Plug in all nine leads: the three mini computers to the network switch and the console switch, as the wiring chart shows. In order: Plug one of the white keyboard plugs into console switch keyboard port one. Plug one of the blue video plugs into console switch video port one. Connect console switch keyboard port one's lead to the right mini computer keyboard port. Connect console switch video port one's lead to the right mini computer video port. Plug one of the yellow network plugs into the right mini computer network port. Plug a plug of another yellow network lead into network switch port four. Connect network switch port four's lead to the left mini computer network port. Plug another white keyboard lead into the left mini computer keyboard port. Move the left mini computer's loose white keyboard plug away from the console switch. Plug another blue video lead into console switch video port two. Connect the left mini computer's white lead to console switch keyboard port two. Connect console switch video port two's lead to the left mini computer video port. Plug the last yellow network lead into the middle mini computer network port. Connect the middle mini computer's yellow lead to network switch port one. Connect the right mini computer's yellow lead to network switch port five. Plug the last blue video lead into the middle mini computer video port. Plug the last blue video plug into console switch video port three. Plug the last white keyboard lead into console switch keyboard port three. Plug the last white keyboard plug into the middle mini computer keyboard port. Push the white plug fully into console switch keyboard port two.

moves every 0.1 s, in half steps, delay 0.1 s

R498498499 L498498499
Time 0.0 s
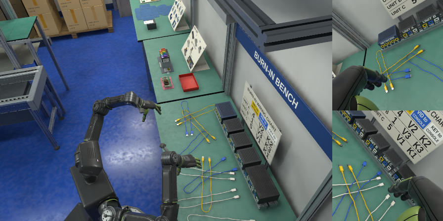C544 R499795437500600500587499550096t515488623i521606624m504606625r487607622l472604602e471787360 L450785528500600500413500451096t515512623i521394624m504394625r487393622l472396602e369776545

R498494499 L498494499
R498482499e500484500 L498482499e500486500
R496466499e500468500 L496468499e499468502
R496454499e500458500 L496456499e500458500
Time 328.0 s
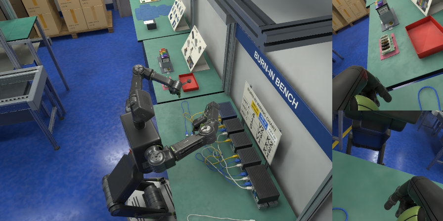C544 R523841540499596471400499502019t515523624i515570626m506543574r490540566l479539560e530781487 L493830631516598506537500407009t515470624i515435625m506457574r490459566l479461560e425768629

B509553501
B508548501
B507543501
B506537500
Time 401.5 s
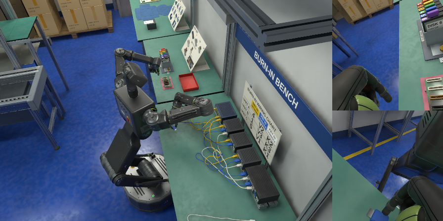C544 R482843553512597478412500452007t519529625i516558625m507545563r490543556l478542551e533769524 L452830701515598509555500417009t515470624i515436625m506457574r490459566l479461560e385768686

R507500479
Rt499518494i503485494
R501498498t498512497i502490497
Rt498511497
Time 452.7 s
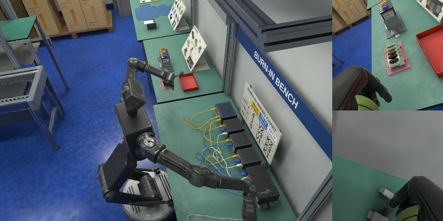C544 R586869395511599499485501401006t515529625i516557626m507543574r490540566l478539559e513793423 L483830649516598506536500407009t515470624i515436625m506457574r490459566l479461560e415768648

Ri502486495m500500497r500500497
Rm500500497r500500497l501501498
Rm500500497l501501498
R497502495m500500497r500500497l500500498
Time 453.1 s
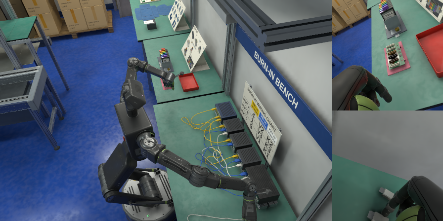C544 R586869395511599499485500401005t515530625i516556625m507544569r490540561l479540555e513793423 L483830649516598506536500407009t515470624i515436625m506457574r490459566l479461560e415768648

R497496495m500500497r500500497l500500498
R495484497
R484458497500496502500t502517495m500500497r500501498l500501498
R471434500502492502500
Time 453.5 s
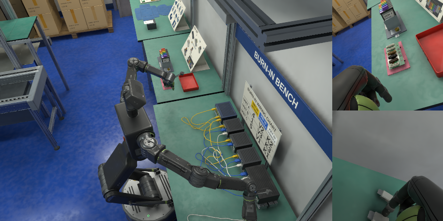C544 R586867395510599498486500401004t515531624i516556626m507544566r490540559l479540553e512793422 L483830648516598506536500407009t515470624i515436625m506457574r490459566l479461560e415768648

R451424512501484504500
R433426529501478506500m500501498r500501498l500501499
R423446556501476506500
R423468580501478506500
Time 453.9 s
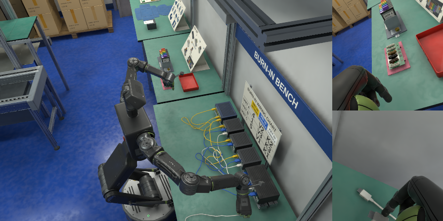C544 R574851399507600500499500400005t515531624i516556626m507545564r490541557l478541552e500785409 L483830648516598506536500407009t515470624i515436625m506457574r490459566l479461560e415768648

R452490576499482504500r499502499
R488508557499488504500
R510516531501494504500
R514514513
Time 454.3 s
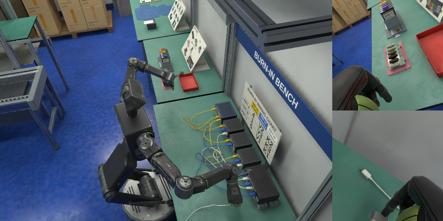C544 R567850413505600500510499401005t515531624i516556626m507545563r490543556l478542551e494785404 L483830648516598506536500407009t515470624i515436625m506457574r490459566l479461560e415768648

R508508502
hold
hold
hold
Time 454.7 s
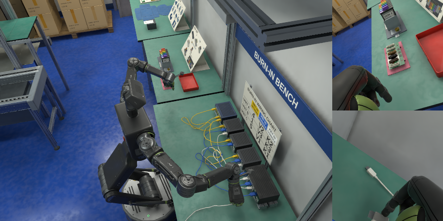C544 R569852413504600500511500401005t515531624i516556626m507545563r490543556l478542551e497785406 L483830648516598506536500407009t515470624i515436625m506457574r490459566l479461560e415768648

hold
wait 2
R504496501
R514496503498498498500
R527496506e521492518
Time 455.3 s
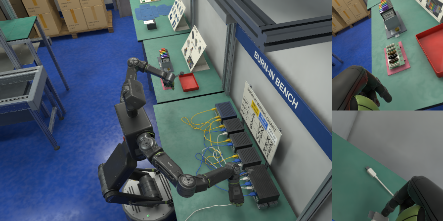C544 R569852413504600500511500401005t515531624i516556626m507545563r490543556l478542551e497785406 L483830648516598506536500407009t515470624i515436625m506457574r490459566l479461560e415768648

R537498508499496496500e528490524
R544496507499496496500
R545496507499496496500t503516495l500500499
R545496507499496496500
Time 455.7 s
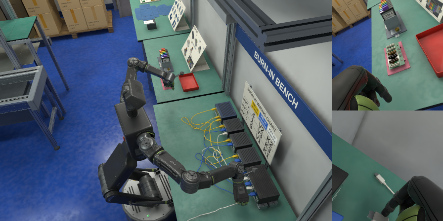C544 R577852415506600500513499401005t515531624i516556626m507545563r490543556l478542551e503783411 L483830648516598506536500407009t515470624i515436625m506457574r490459566l479461560e415768648

R544496507497496493500
R538496506497496495500
R532496504
R522496504500498498500
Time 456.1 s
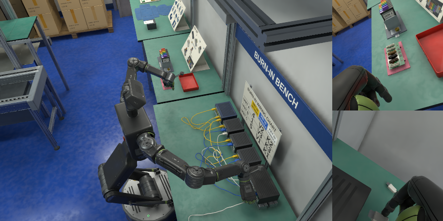C544 R587852416509600499516497401005t516531624i516556626m507545563r490543556l478542551e508784417 L483830648516598506536500407009t515470624i515436625m506457574r490459566l479461560e415768648

R511496504
R507496504
R506496501
R506496501
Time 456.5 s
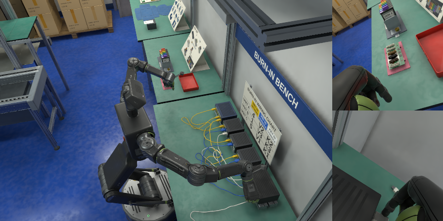C544 R591852417510600499517497401005t515531624i516556626m507545563r490543556l478542550e511784420 L483830648516598506536500407009t515470624i515436625m506457574r490459566l479461560e415768648

R505498503
hold
hold
hold
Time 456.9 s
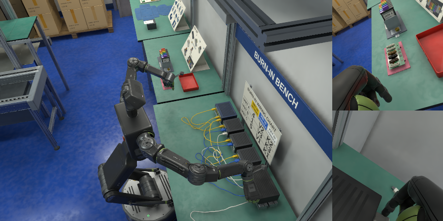C544 R591852417509600499517497401005t514531624i516557626m507545563r490543556l478542550e511784421 L483830648516598506536500407009t515470624i515436625m506457574r490459566l479461560e415768648

R502496502
R498496502
R492498500
R486498497
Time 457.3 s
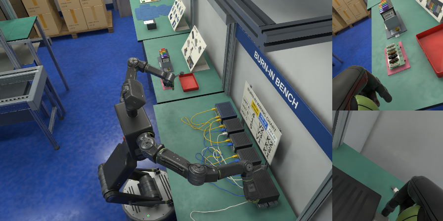C544 R591852417510600499517497401005t515531624i516557626m507545563r490543556l478542550e511784420 L483830648516598506536500407009t515470624i515436625m506457574r490459566l479461560e415768648

R486498497
R488496498
R492496498
hold
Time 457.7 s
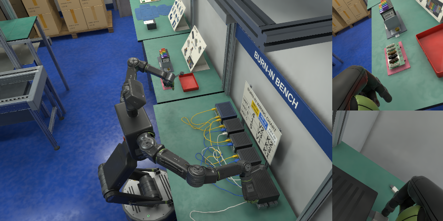C544 R589852416510599499517497401005t516531624i516557626m507545563r490543556l478542550e509784418 L483830648516598506536500407009t515470624i515436625m506457574r490459566l479461560e415768648

hold
hold
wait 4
R498498502498498500500
R500498502498496502500
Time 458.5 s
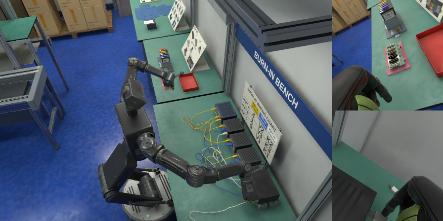C544 R589852416510599498517497402005t516531624i516557626m507545563r490543556l478542550e509784418 L483830648516598506536500407009t515470624i515436625m506457574r490459566l479461560e415768648

R503498505498496502500
R505496505500496502500
R505496503
R505496503
